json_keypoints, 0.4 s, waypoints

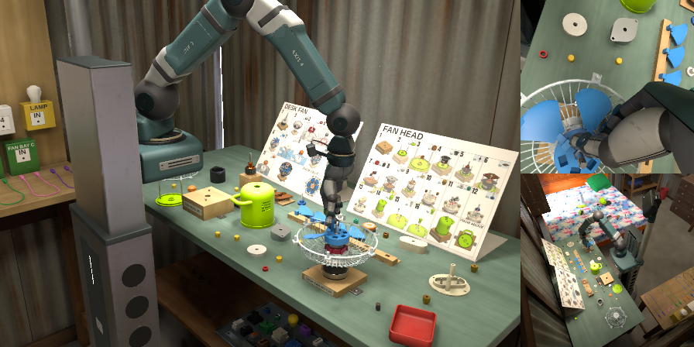R 287 -431 141, -26 -54 -80, 35 72 -60, 0, tips 41 34 123, 20 44 117, 5 40 64. Base. Camera -470 -1103 615, 58 74 -33, 79 -62 0
{"arm": {"points": [318.4, -365.5, 237.0, 283.3, -437.8, 147.3, 290.4, -423.5, 135.2], "thumb": [41.4, 34.1, 122.9], "index": [20.4, 44.4, 117.0], "middle": [5.5, 40.4, 64.1]}, "base": [0.0, 0.0, 0.000]}

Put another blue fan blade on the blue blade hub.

{"arm": {"points": [318.4, -365.6, 234.9, 283.4, -437.9, 145.2, 290.4, -423.6, 133.1], "thumb": [38.7, 35.3, 123.7], "index": [20.4, 43.5, 116.1], "middle": [5.5, 39.8, 64.0]}}
